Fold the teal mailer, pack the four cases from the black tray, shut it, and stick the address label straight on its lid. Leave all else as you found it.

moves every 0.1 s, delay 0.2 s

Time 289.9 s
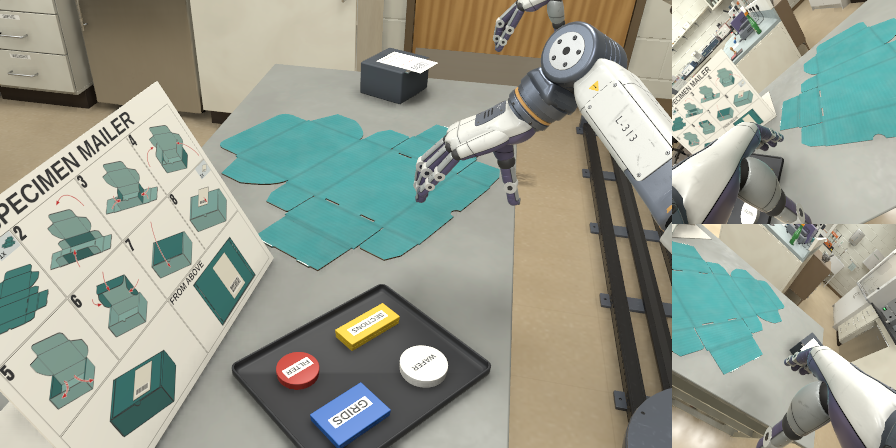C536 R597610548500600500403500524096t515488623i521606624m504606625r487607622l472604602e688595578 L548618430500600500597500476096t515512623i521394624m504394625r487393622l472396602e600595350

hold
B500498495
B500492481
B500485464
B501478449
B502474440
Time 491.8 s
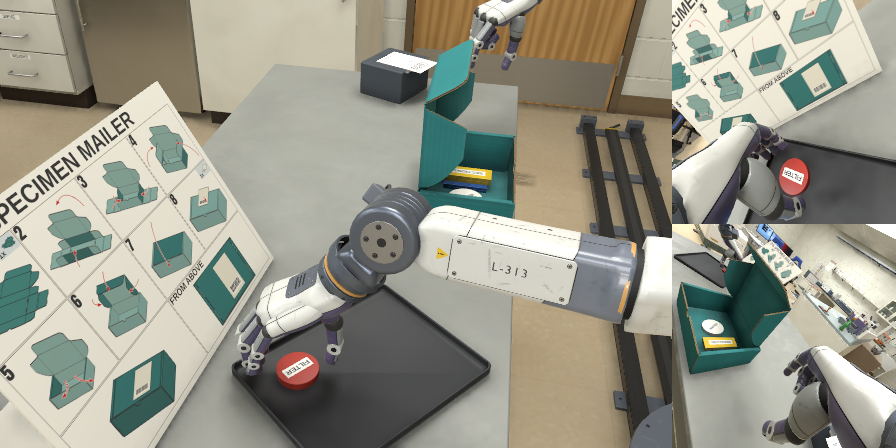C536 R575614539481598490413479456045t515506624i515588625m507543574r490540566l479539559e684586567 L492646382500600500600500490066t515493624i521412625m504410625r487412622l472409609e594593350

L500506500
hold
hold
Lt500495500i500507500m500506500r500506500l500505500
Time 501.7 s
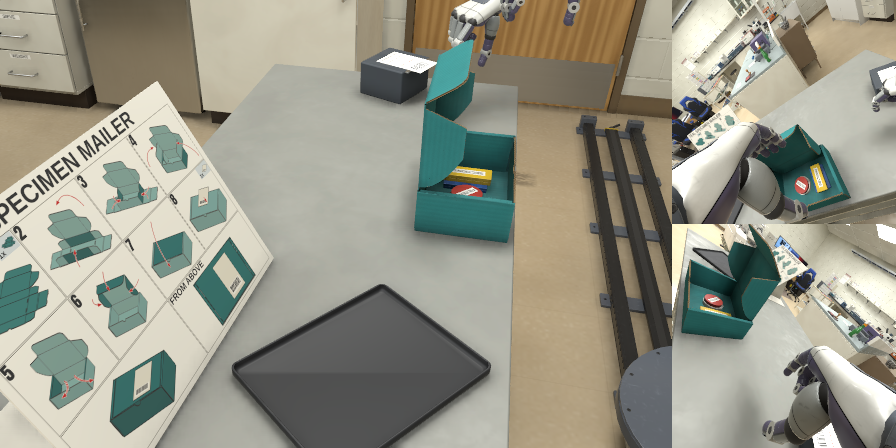C536 R570621562483598487421479443045t515506624i515588625m507543574r490540566l479539559e673589606 L583579501491600500599509492079t515500625i521406626m504406625r487406622l472405607e609548416

hold
hold
hold
hold
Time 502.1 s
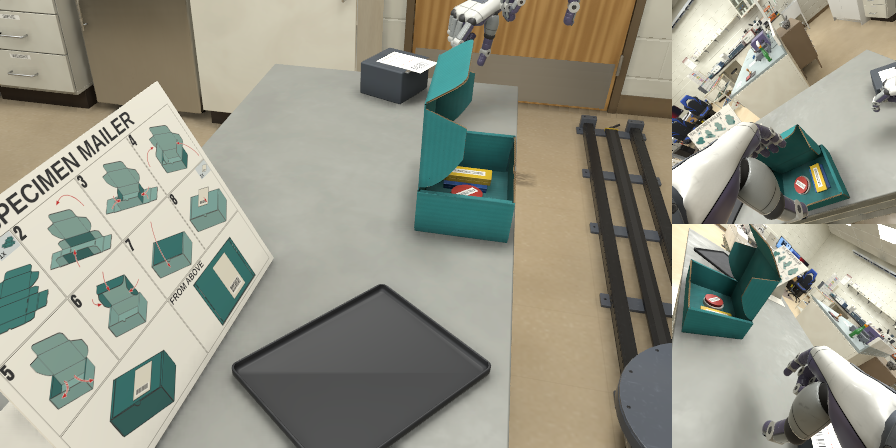C536 R570620561483598488421479443045t515506624i515588625m507543574r490540566l479539559e673589606 L582579500491600501599509493079t515500625i521406626m504406625r487406622l472405607e608548415

hold
hold
hold
hold
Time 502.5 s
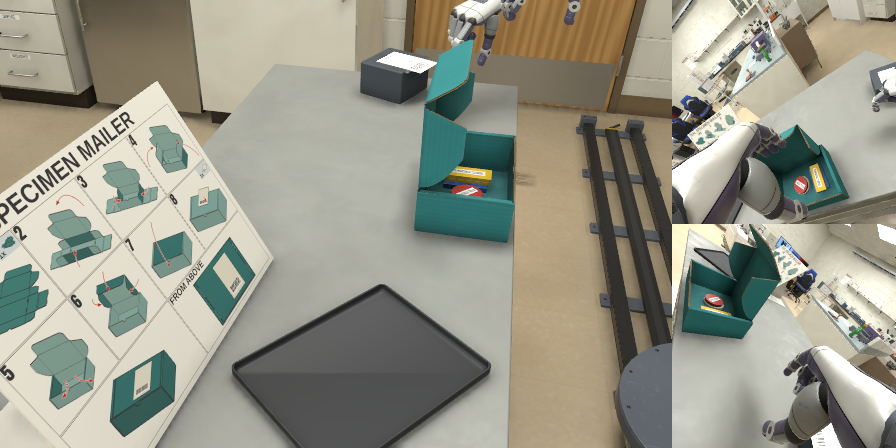C536 R570620561483598488421479443045t515506624i515588625m507543574r490540566l479539559e673589606 L583579500491600501599509492079t515500625i521406626m504406625r487406622l472405607e608549415

R488504483499494500500 L479500494500502501500
R477508466498488500500 L457500488500503501500
R469511456498485499500 L444502484500504501500
R469511457498485499500 L444502484501504501500
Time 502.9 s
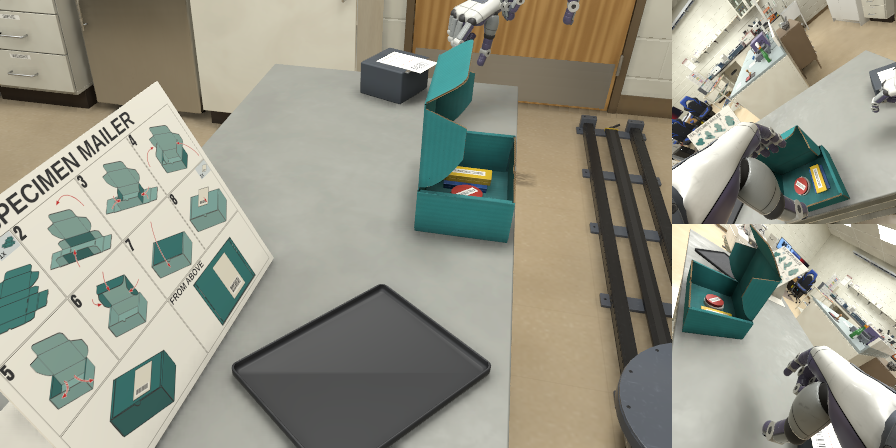C536 R568621557484598486424478439045t515505624i515588625m507543574r490540566l479539559e667591602 L578579499490600501599510491079t515500625i521406626m504406625r487406622l472405607e608550413

R471510458498486500500 L447501485501504502500e499507489
R473511458497486500500 L448500486500504502500e499505495
R475515458497485500500 L448502487500504502500e498507500
R477521457498485499500 L448507490501505502500e497510504
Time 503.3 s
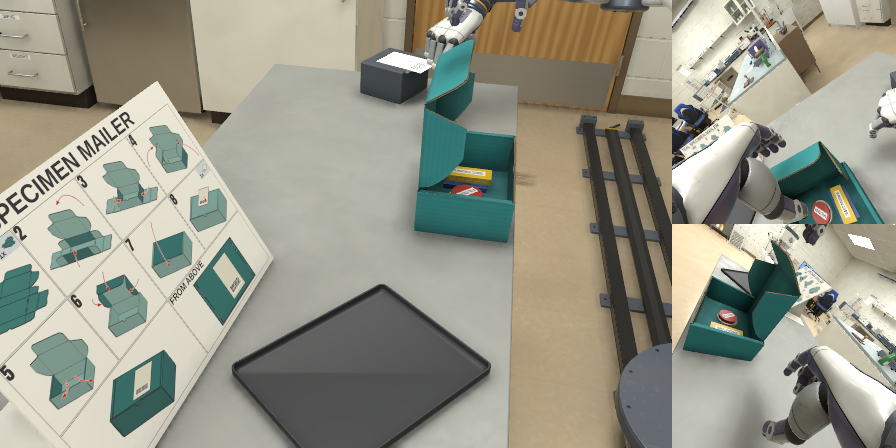C536 R556626539488597480438477425045t515505624i515588625m507543574r490540566l479539559e650596589 L556580492490599502598510485079t515500625i521406626m504406625r487406622l472405607e607553409

R480524457498485499500 L452520497501505503500e496515508
R483524460498486500500 L460528503501504503500
R490515475 L477522504
R496506490500497500500 L491509503500501501500
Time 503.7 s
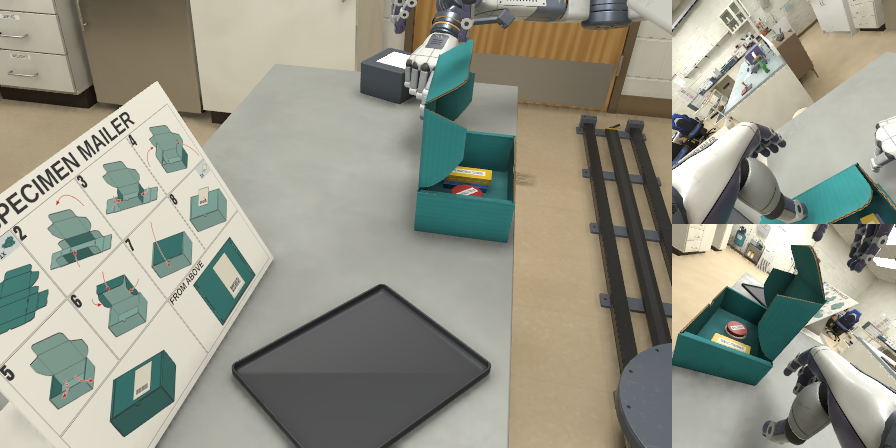C536 R547634522495597475455475415045t515505624i515588625m507543574r490540566l479539559e636599571 L536585489488599503597513479079t515500625i521406626m504406625r487406622l472405607e606559412

hold
hold
hold
L507509498
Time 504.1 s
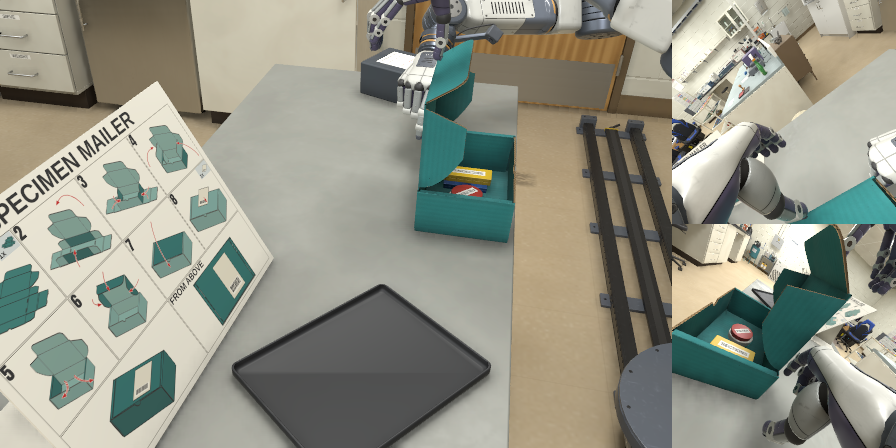C536 R546637517496596474459475412045t515505624i515588625m507543574r490540566l479539559e634599568 L532588490487599503597513478079t515500625i521406626m504406625r487406622l472405607e606560414

L516516497
L525517494500500498500
L529513493499500496500
L530514492499500496500
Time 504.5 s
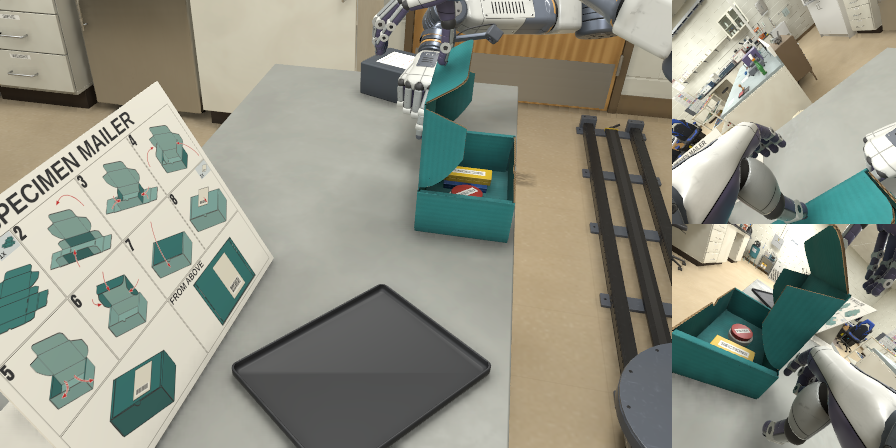C536 R546637517496596474459475412045t515505624i515588625m507543574r490540566l479539559e634599568 L536592489487599503597514478079t515500625i521406626m504406625r487406622l472405607e606563409

L530516493499500496500e502504482
L529518493499500496500t500500499e502503484
L527519493499500496500t500501499
L517513496
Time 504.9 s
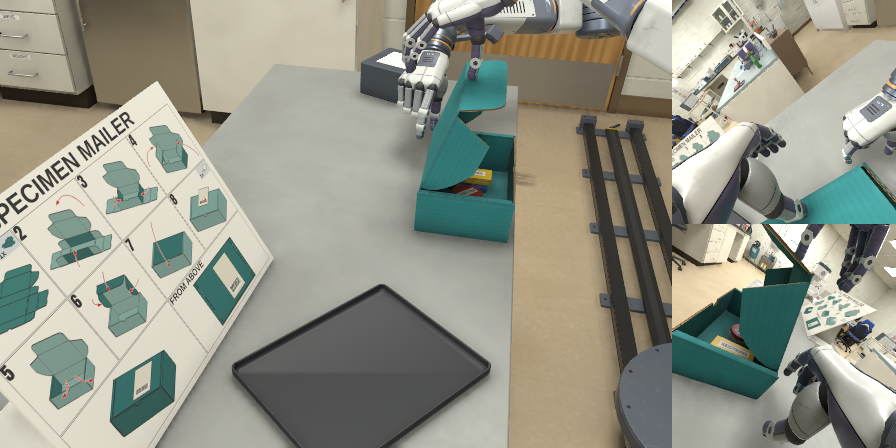C536 R546637517496596474459475412045t515505624i515588625m507543574r490540566l479539559e634599568 L548598486492600502597508478078t515499625i521406626m504406625r487406622l472405607e606564402

hold
Lt500502500
hold
hold
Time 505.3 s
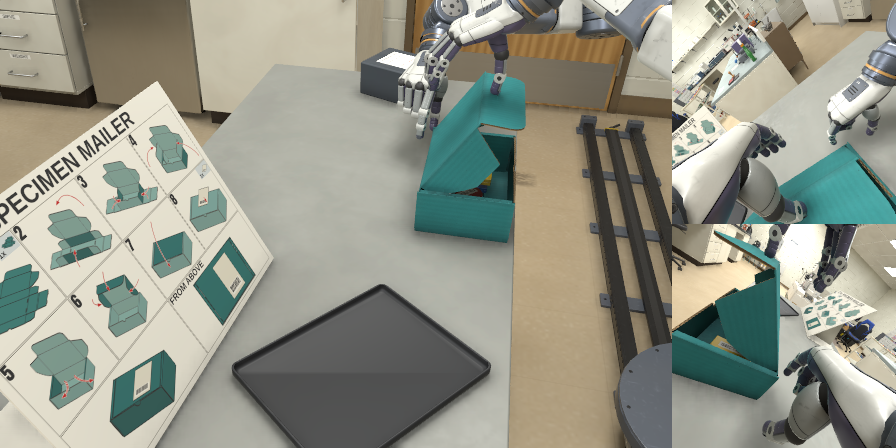C536 R546637517496596474459475412045t515505624i515588625m507543574r490540566l479539559e634599568 L554602485495600501597505478079t515500624i521406626m504406625r487406622l472405607e607565400

L508508498500500499500
L516515496499500498500
L520520494499500498500
R500501499 L518518495
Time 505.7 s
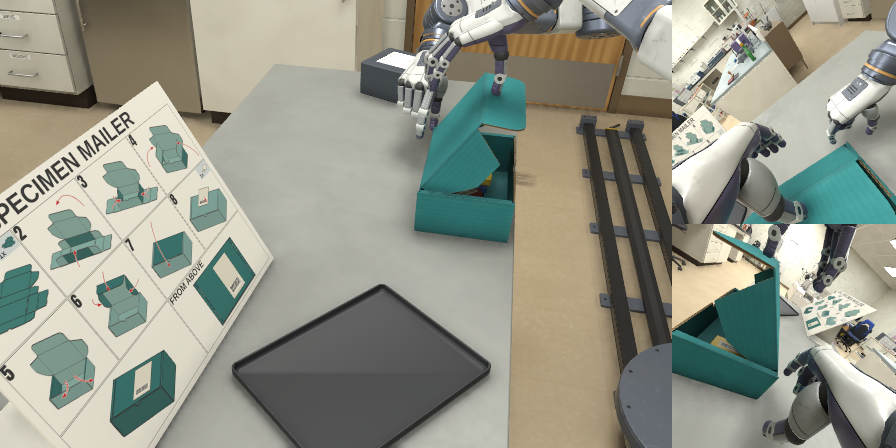C536 R546637517496596474459475412045t515505624i515588625m507543574r490540566l479539559e634599568 L556604485496600501597504478080t515501624i521406626m504406625r487406622l472405607e607567398

R500503493 L515515496500500499500
R501506486 L512511497
R502507481 L510510498
R503507482 L508511498t500500501
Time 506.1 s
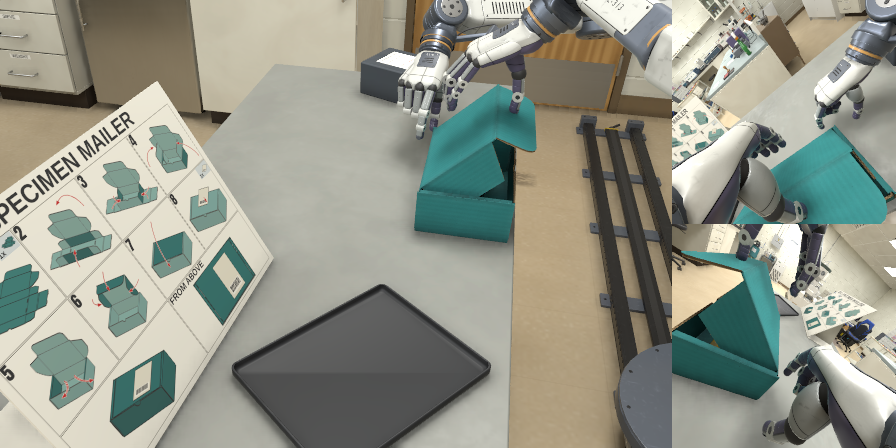C536 R546637516496596474459475412045t515505624i515588625m507543574r490540566l479539559e634600567 L563610483498600500597502478080t515501624i521406626m504406625r487406622l472405607e607570395

R505505488 L503513499500500499500e500504499
R506502494 L498515500e500503501
R504500499e503501506 L494514502t500498500
R502501500e502500504 L491512502
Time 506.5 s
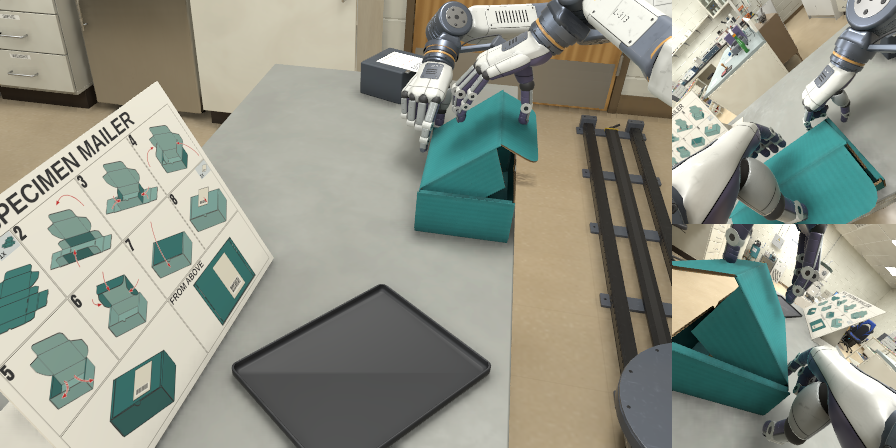C536 R547640509496596474459475412045t515505624i515588625m507543574r490540566l479539559e634601567 L566614482499600500597501478081t515502625i521406626m504406625r487406622l472405607e608571394

Re501497501 L488508503t501495500
L489509502500500500500
L493511502499500498500t501492501
Ri502498500 L498515500499500497500t501491501
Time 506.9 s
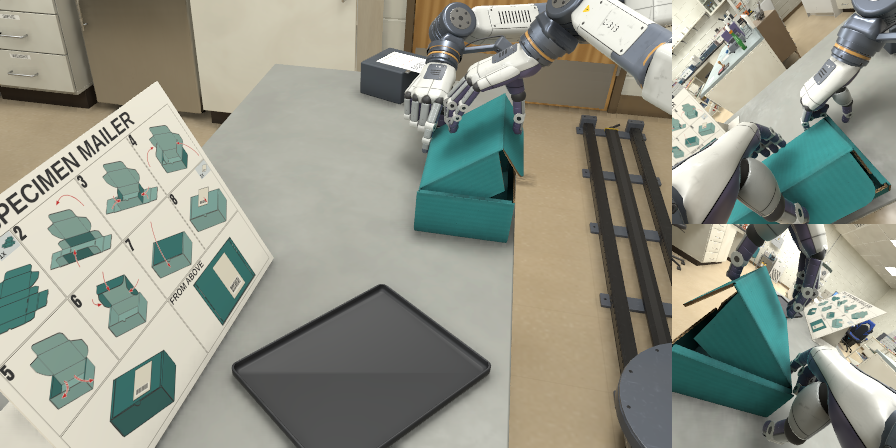C536 R548640509496596474458475413046t515505624i514590625m507543574r490540566l479539559e635601568 L562619483499600500597501477084t515505624i521406626m504406625r487406622l472405607e607573396

L503517499500500499500t501490501
L507517498501500503500t501489501
Ri502498501 L511515497502500506500t501489501
L513514497502500507500t501490501
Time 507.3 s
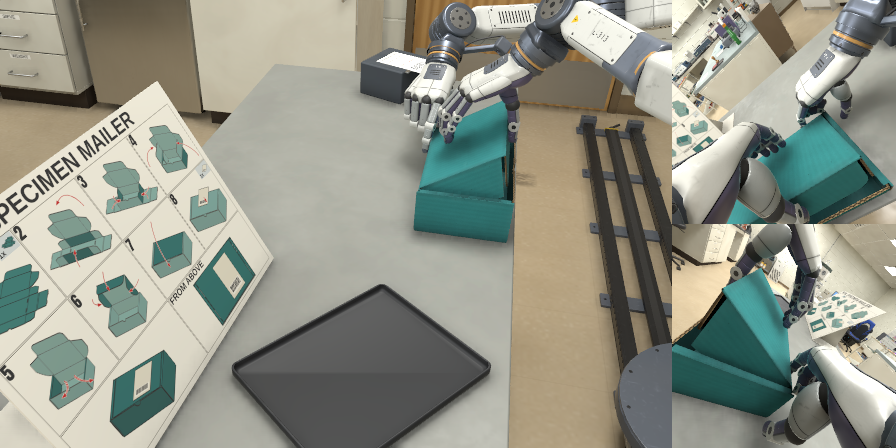C536 R548640510496596474458475413046t515505624i514589625m507543574r490540566l479539559e635601568 L563624483502600499597498477083t515504624i521406626m504406625r487406622l472405607e607576396

L509510498t501491501
Li500502500
Li500504500m500506501
Li500505500m500507501
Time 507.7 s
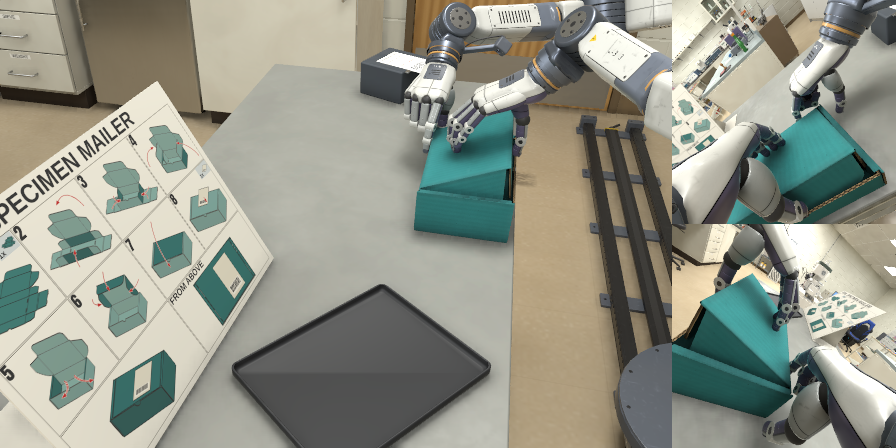C536 R548640509496596474458475413046t515505624i515588626m507543574r490540566l479539559e635601568 L566628482494600501597506477082t515499624i521403625m504401625r487406622l472405607e608578393

Li500505500m501508501
L502503499499500497500t500496501i500503500m501507500r500498500l500498499
L504502499499500494500
Ri501500500 L505502499498500491500t500498501i500501501r500497500l500498499
L505502499497500489500t500498501i500501501m500507501
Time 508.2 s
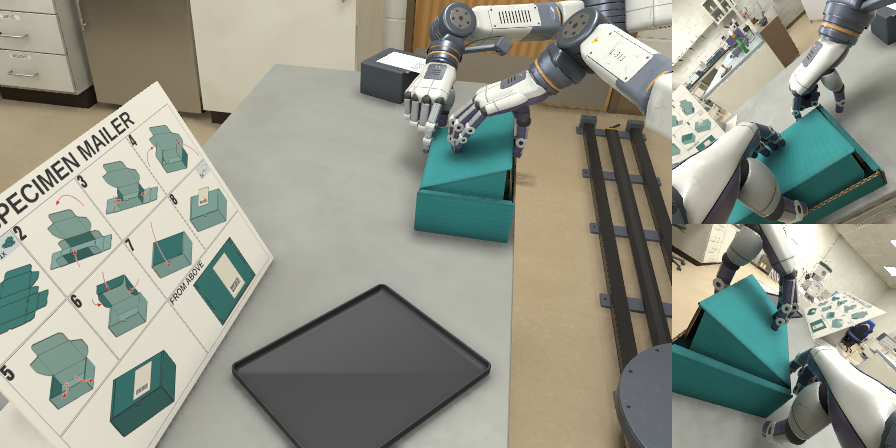C536 R548640509496596474459475413045t515505624i516588626m507543574r490540566l479539559e635601568 L566627482495600501597505477082t515500624i521404625m504401625r487405622l472404606e608578393

Ri499501500 L505505499497501488500t500499501m500508501l500499500
L502506500497501486500t500500501i500501501
L501508500497500487500i500500501m500508501
L501509500t500501499i500499500
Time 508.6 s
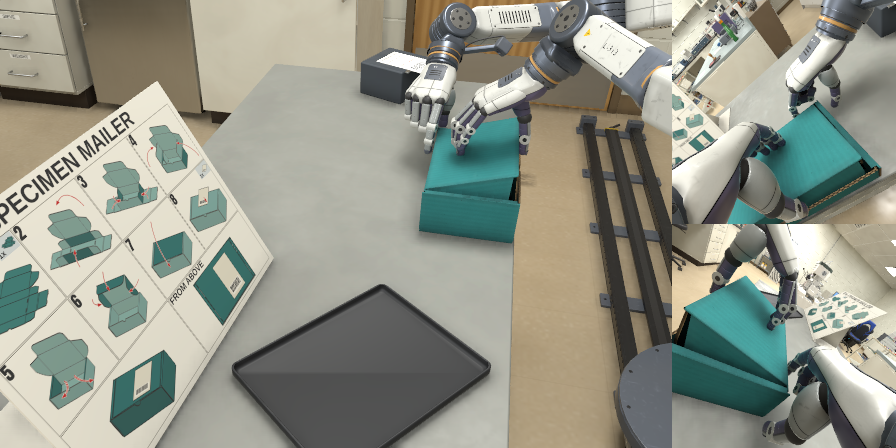C536 R548640509496596474459475412046t515505624i516588626m507543574r490540566l479539559e635601568 L568628482507600498597492477083t515501625i521404625m504402625r487403622l472402606e607577395

R500500500 L502508500t500502499
Lt500503499m500499501
Lm500495500
Lm500494500
